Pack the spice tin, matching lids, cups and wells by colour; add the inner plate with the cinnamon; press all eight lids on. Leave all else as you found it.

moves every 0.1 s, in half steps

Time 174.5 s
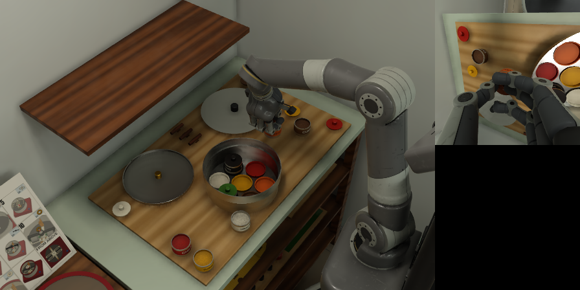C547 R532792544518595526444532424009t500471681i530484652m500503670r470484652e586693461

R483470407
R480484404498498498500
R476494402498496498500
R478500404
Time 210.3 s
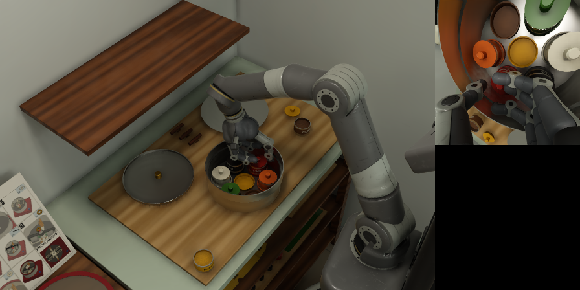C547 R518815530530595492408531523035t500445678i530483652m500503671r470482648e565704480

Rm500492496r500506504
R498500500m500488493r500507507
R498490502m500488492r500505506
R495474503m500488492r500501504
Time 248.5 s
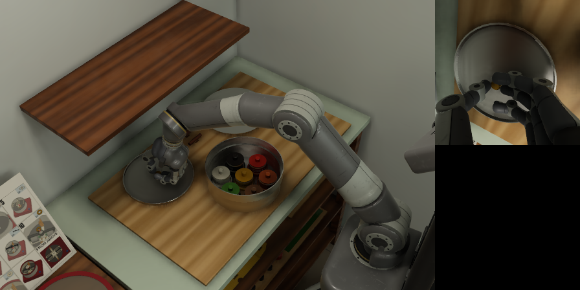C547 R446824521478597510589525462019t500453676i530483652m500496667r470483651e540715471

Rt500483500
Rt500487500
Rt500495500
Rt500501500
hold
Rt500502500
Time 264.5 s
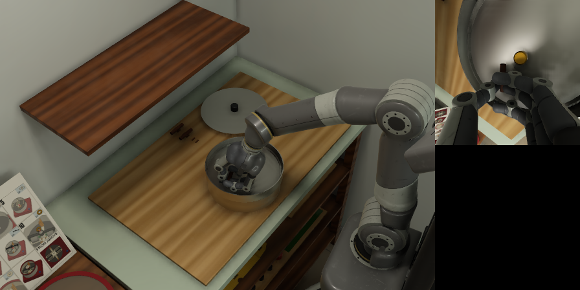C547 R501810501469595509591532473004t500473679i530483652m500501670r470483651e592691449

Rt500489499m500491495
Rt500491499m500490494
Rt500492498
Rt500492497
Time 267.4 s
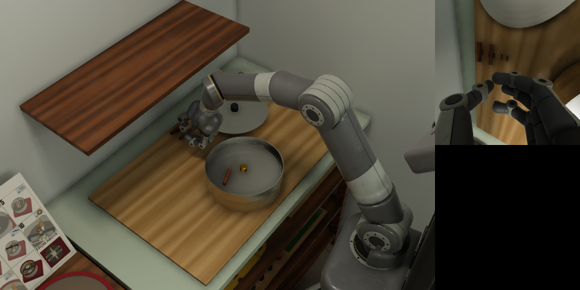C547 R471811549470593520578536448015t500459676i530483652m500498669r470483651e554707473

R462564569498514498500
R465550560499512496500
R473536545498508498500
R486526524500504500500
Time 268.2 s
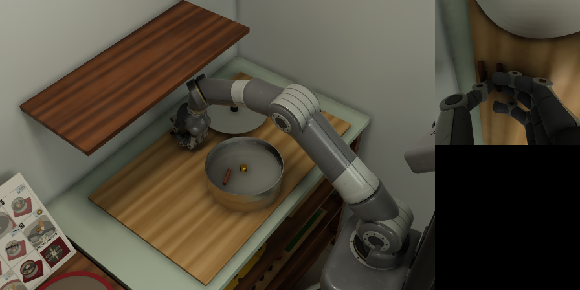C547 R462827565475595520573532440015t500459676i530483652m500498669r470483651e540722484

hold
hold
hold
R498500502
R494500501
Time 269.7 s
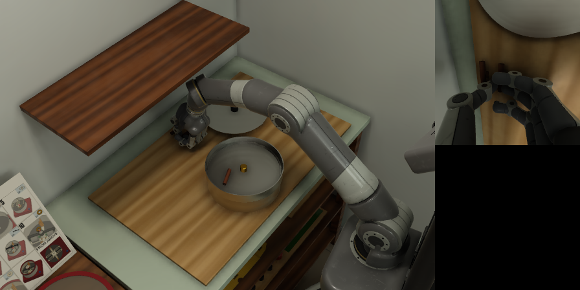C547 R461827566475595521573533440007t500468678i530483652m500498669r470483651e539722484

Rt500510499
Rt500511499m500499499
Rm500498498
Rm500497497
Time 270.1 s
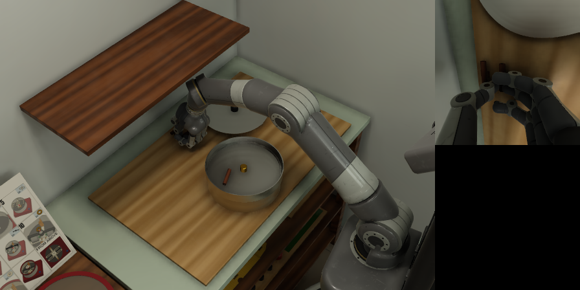C547 R461827566474594521573533440005t500472679i530483652m500500670r470483651e539722484

Rt500509498m500495496
Rm500492496
hold
R502502498m500497500
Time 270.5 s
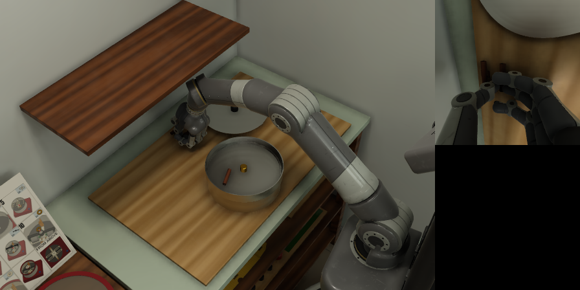C547 R461827566474594521573533440005t500472679i530483652m500500669r470483651e539722484

R504492499498500498500m500495499
R513480496m500494498
R540474492500496500500m500492496
R565472485500492500500m500490494e554452492
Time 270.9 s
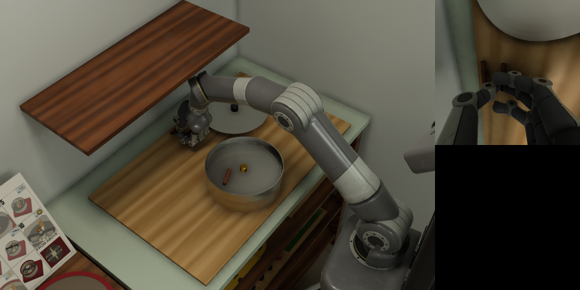C547 R465824565475595520574533441003t500474679i530483652m500501671r470483651e543719482

R585466484500490500500
R591454485498488500500
R581436484498486498500
R568424480500484498500
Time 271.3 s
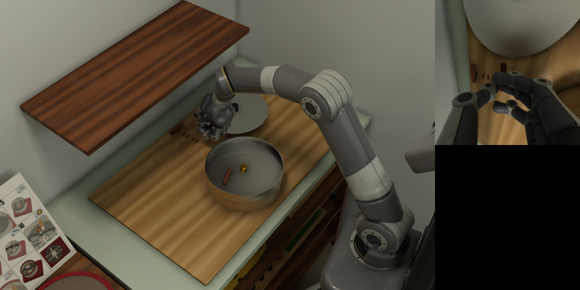C547 R484813561473594518579533448003t500474679i530483652m500501671r470483651e558706478

R560428460498484500500
R561440440498484500500
R562458424498484498500
R563476416498486498500
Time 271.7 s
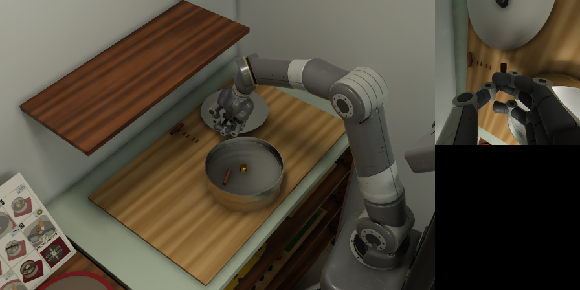C547 R497800549470594515584533458003t500474679i530483652m500501671r470483651e574697467

R563492414498486498500
R563502412498486498500
R563514416498484498500
R560526422498486498500
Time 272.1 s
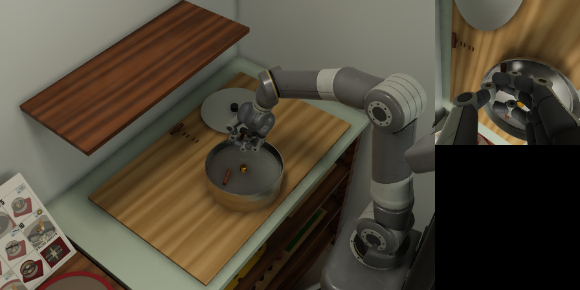C547 R512800530469594512589533467003t500474679i530483652m500501671r470483651e590692453

R547536438498490500500
R532538458498492500500
R517534480
R505526495
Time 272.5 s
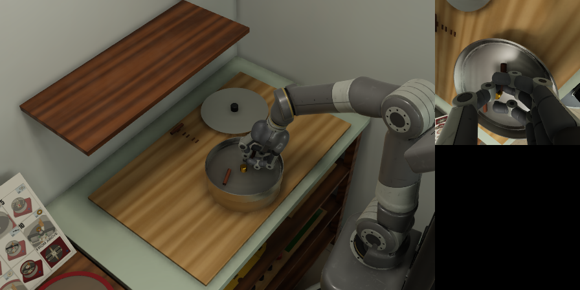C547 R519807520469594510590533473003t500474679i530483652m500501671r470483651e595691449

R500514500
R500506500
Rm500496496
Rm500494496
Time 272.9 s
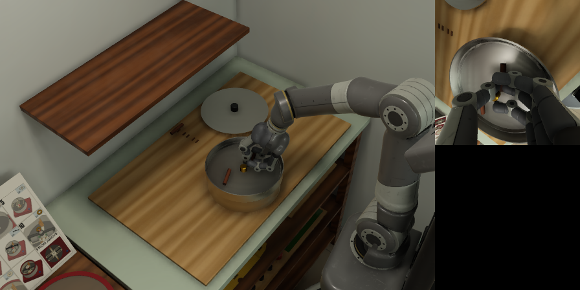C547 R519809520469595509590533473003t500474679i530483652m500500670r470483651e595691449

Rm500493495
Rm500490494
Rt500489499
Rt500491499m500491495
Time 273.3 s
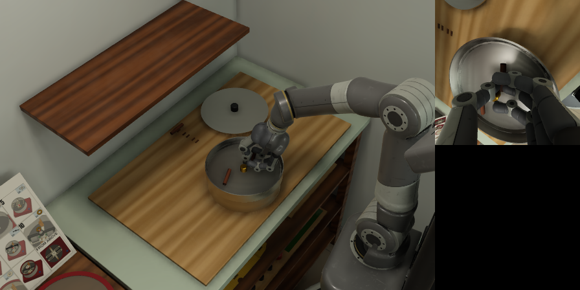C547 R519810520469595509590533473004t500472679i530483652m500500669r470483651e595691449

Rt500492498m500491495
Rt500492497
Rt500491498m500499501
Rt500489498m500504504
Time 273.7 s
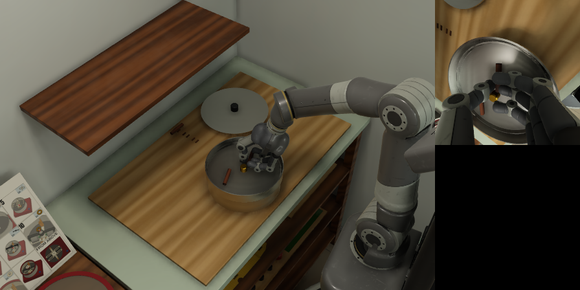C547 R519810520469595509591532472007t500462677i530483652m500492665r470483651e594691450

Rt500490500m500507505
Rt500498500m500505502
Rt500503500
Rt500505500
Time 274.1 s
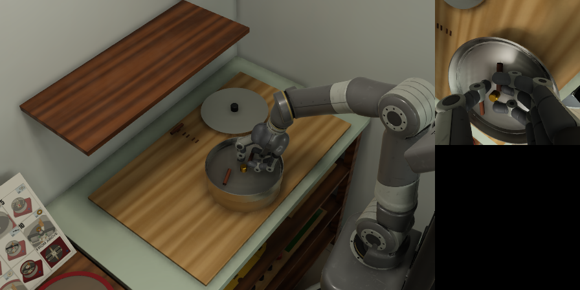C547 R519810520469595509591532472020t500454676i530483652m500498669r470483651e594691450

Rt500505500
hold
hold
R502488500
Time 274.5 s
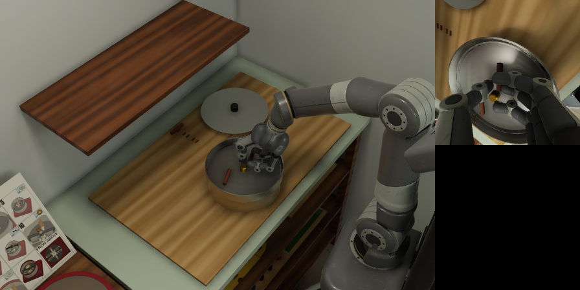C547 R519810520469595509591532472016t500458676i530483652m500498669r470483651e594691450

R502476502
R489468521500504500500
R470468542500506500500
R452472566500510500500
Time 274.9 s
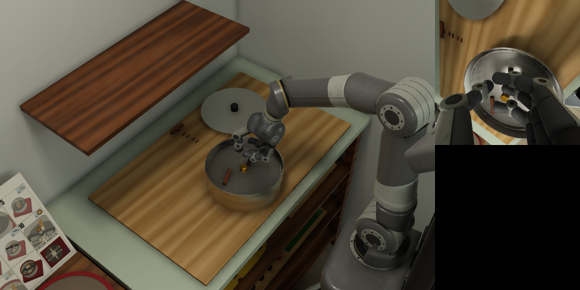C547 R516804524469595510590532470016t500459676i530483652m500498669r470483651e593691451

R444476581500512500500
R439484588500514500500
R437492588500514500500
R437504586502514500500
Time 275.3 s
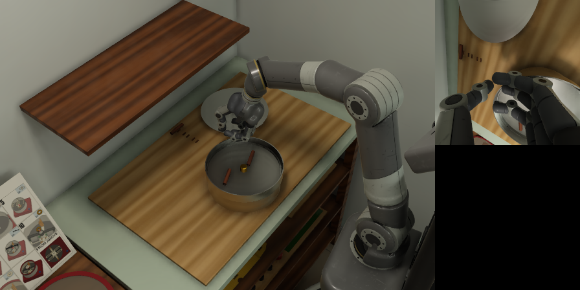C547 R501800546471595513586531460016t500459676i530483652m500498669r470483651e579695463

R437518584502514502500
R437538574502516502500
R436558562502516500500
R433572541502514500500e439544548
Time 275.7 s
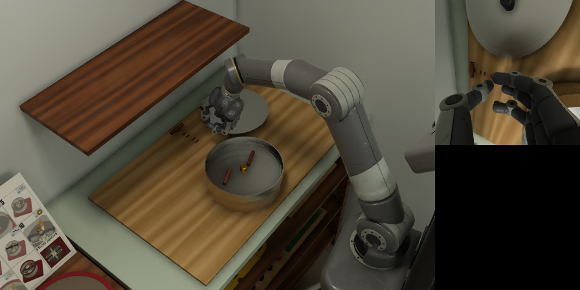C547 R487810561474595516581531450016t500459676i530483652m500498669r470483651e562704476

R430576526504514503500e440546538
R420562525504514503500
R407546525502512502500
R403530528502512502500
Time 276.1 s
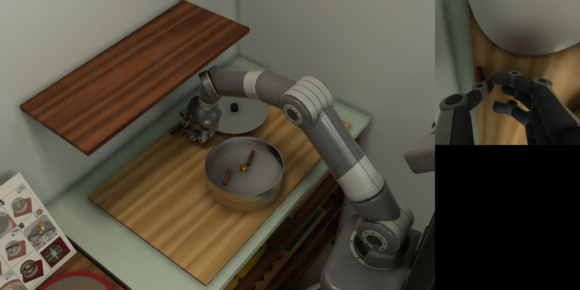C547 R469823567475595519575531442016t500459676i530483652m500498669r470483651e547716484

R407516531502510502500
R420510525502508500500
R443510518502506500500
R470512510
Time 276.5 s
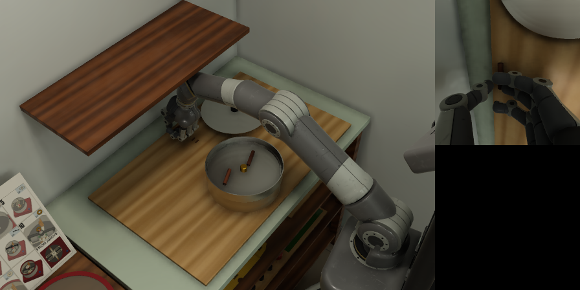C547 R453825572477595521572531438016t500459676i530483652m500498669r470483651e534730488

R491514505
R500512502
hold
R500502500
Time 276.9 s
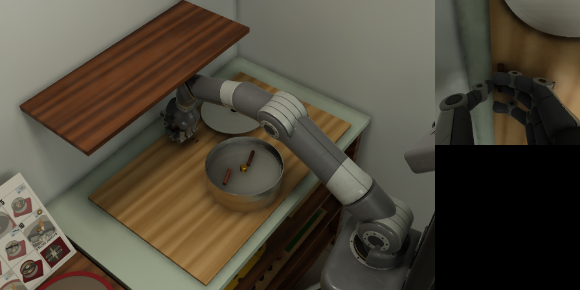C547 R453827572476595521572532438016t500459676i530483652m500498669r470483651e533732489

hold
hold
hold
Rt500511500
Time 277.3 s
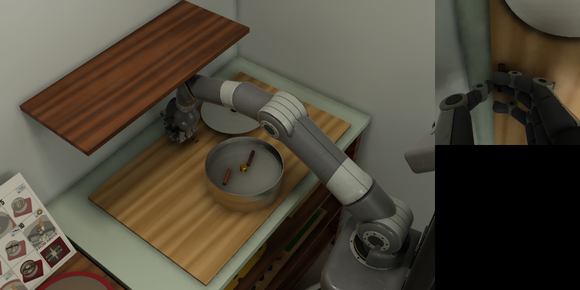C547 R453828572476595521572532439016t500459676i530483652m500498669r470483651e533732489

Rt500506502
Rt500506502
Rt500507501
Rt500509500
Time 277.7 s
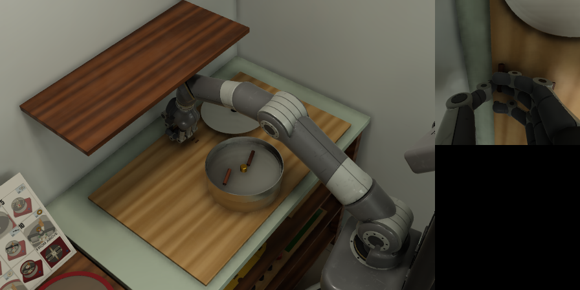C547 R453828572476595521572532439008t500467678i530483652m500498669r470483651e533732489

Rt500510500
Rt500509500
Rt500509500m500498499
Rt500511499m500496499
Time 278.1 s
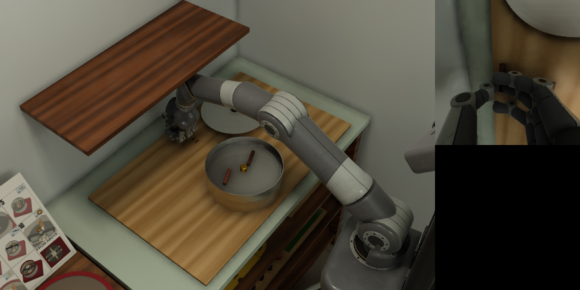C547 R452827573475595521572533439005t500471679i530483652m500500670r470483651e533732489

Rm500495498
Rm500493497
Rm500492496
R503502496m500492495
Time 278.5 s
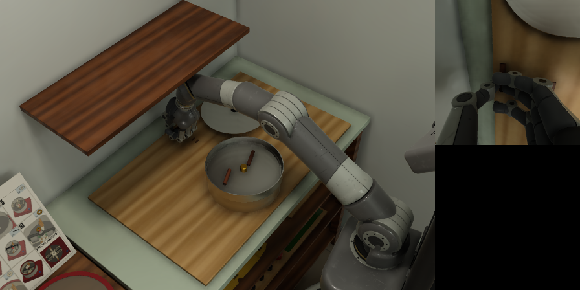C547 R452827573475594521572533439004t500472680i530483652m500499670r470483651e533732489

R505492497m500491494
R511482494
R533480485500498500500
R558488474500496500500
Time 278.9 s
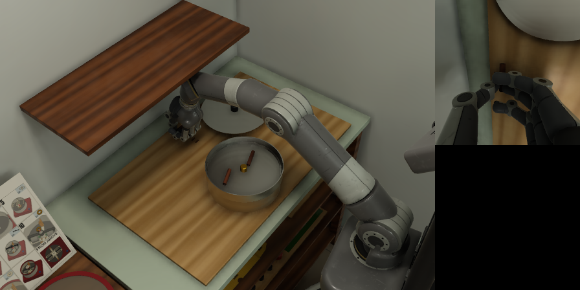C547 R458824570475595521573532439004t500472680i530483652m500499669r470483651e536727487

R580488465498494500500e560432478
R593480461498492500500
R592462463500492500500
R582446463500492498500
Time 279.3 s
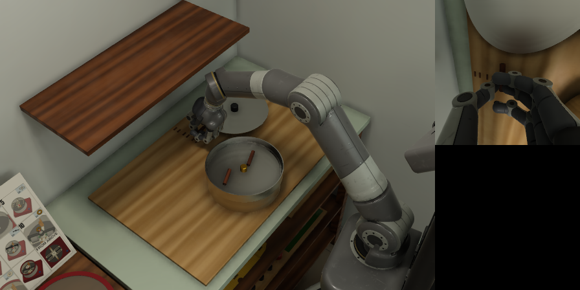C547 R477818562473594520576533444004t500472680i530483652m500499669r470483651e551712480

R568428465498490498500
R554420461498488498500
R550428447498486498500
R549444426498486498500
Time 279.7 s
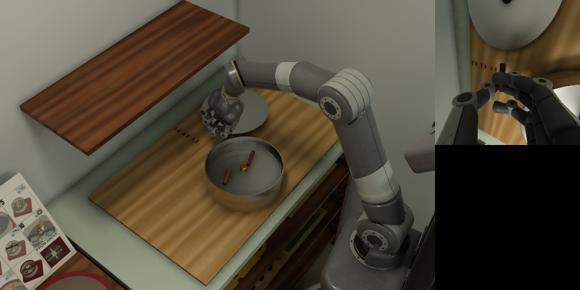C547 R490802551472594517581533451004t500472680i530483652m500499669r470483651e566700470

R551464416498486498500
R551480410498486500500
R552492407498486500500
R552500405498486498500
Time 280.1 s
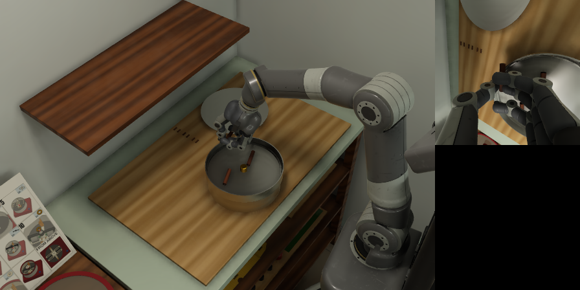C547 R502798531470594514585533460004t500472680i530483652m500499669r470483651e582693457

R552504407498486498500
R554508409498486498500
R551514410498488498500
R544524420498488498500
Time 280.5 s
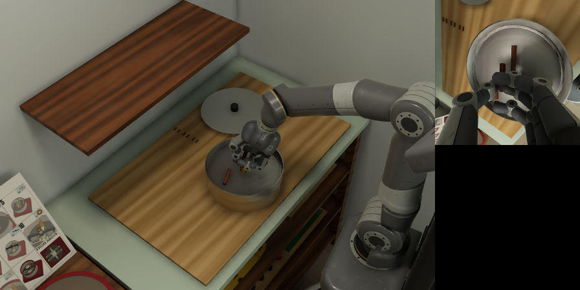C547 R513801511469594512589533469004t500472680i530483652m500499669r470483651e599691446

R530534444
R516540472498496500500
R505536491
R500526498
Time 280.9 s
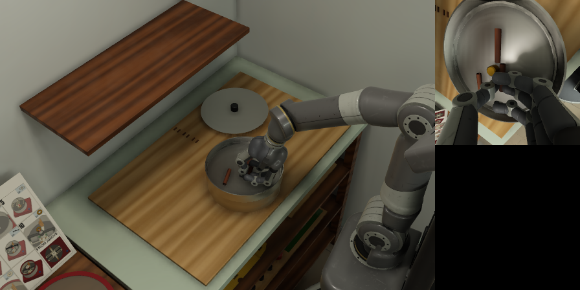C547 R517809505469595510590533471004t500472680i530483652m500499669r470483651e602691444

R500514500
hold
Rm500498499
R500504500m500497499
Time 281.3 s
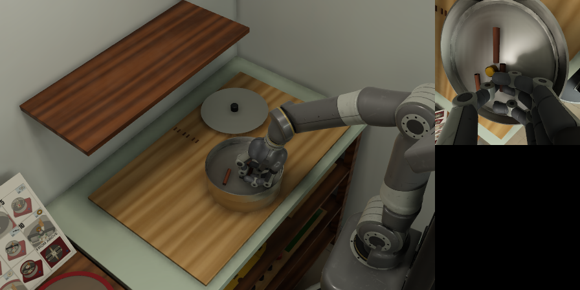C547 R516810505469594510590533471004t500472680i530483652m500500670r470483651e601691444

Rm500496498
Rm500493496
Rm500491495
Rt500489499
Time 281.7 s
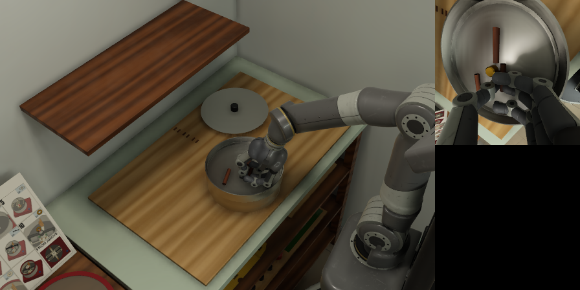C547 R516810505468594510590533471004t500473680i530483652m500500670r470483651e602691444

Rt500483501
R500502500t500481502m500491494
Rt500482501m500496497
Rt500483500m500503502
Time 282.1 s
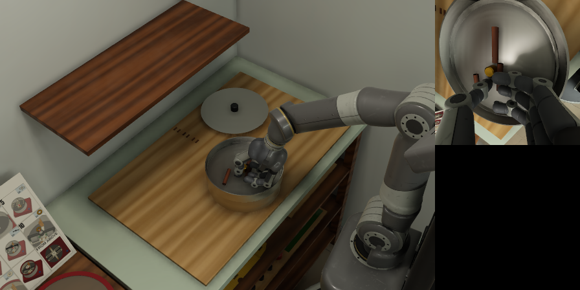C547 R517810505469595510590532471015t500453681i530483652m500491664r470483651e601691444

Rt500490498m500506504
Rt500492497
Rt500494496m500504502
Rt500492496
